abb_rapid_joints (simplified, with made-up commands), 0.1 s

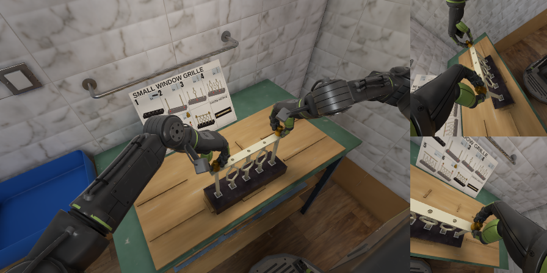R joints 81 39 -70 129 54 -107 88, 427 -119 239, 1 2 -100, 99 -16 1, 18, tips 14 31 124, 23 63 125, 7 64 125, -10 42 56, -22 42 51. L joints 105 51 -99 107 119 -58 -34, 426 117 240, -2 1 -100, -11 99 1, 18, tips 15 -30 124, 24 -62 126, 6 -63 125, -10 -42 56, -22 -42 51. Torso joints 449. Base. Camera 132 265 731, 61 -27 -74, -49 -87 -10
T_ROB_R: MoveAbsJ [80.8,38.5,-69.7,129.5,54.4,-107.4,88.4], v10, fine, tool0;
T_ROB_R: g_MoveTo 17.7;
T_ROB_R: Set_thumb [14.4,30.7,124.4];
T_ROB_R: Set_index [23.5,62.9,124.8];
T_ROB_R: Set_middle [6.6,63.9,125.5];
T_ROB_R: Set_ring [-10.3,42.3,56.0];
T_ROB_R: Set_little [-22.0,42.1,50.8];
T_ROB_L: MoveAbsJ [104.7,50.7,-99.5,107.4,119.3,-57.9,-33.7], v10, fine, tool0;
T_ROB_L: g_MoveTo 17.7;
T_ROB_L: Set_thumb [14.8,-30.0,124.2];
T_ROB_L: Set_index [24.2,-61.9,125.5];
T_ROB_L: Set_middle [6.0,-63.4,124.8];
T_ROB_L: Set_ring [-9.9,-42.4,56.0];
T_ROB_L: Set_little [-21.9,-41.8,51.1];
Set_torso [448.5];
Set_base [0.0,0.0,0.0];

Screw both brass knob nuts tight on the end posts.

T_ROB_R: MoveAbsJ [92.0,31.3,-82.5,123.2,63.1,-115.6,117.0], v600, fine, tool0;
T_ROB_R: g_MoveTo 2.8;
T_ROB_R: Set_thumb [16.5,46.5,119.9];
T_ROB_R: Set_index [22.6,57.5,123.7];
T_ROB_R: Set_middle [6.4,54.8,122.4];
T_ROB_R: Set_ring [-10.6,42.3,56.0];
T_ROB_R: Set_little [-21.4,41.6,50.9];
T_ROB_L: MoveAbsJ [100.0,44.4,-94.8,96.6,129.4,-72.5,-60.9], v500, fine, tool0;
T_ROB_L: g_MoveTo 2.5;
T_ROB_L: Set_thumb [14.8,-43.5,120.2];
T_ROB_L: Set_index [22.8,-56.6,123.7];
T_ROB_L: Set_middle [6.1,-58.8,123.0];
T_ROB_L: Set_ring [-9.9,-42.1,56.1];
T_ROB_L: Set_little [-21.4,-41.3,51.3];
Set_torso [449.3];
